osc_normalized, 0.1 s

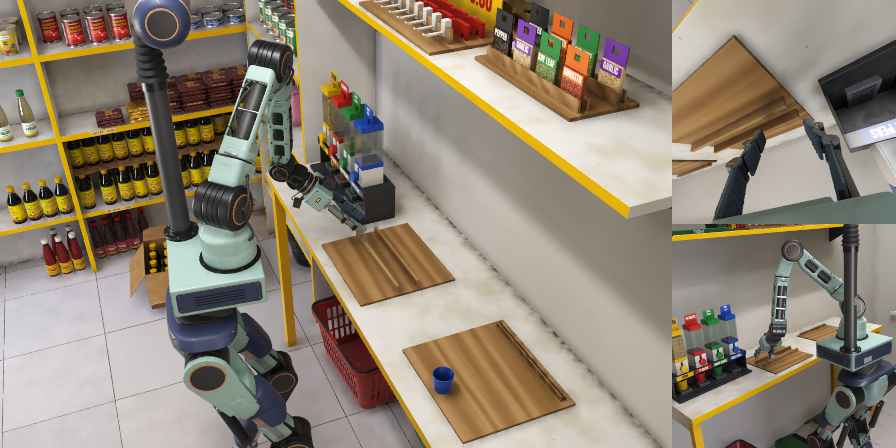R 415 248 77, 72 -15 -68, 21 98 0, 67. Base. Camera -9 -1430 1226, 17 81 -56, 97 -23 -3

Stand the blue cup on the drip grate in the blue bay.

[0.024, -0.151, 0.008, -0.002, -0.009, -0.082, 0.03, 0.000, 0.000, 0.000]
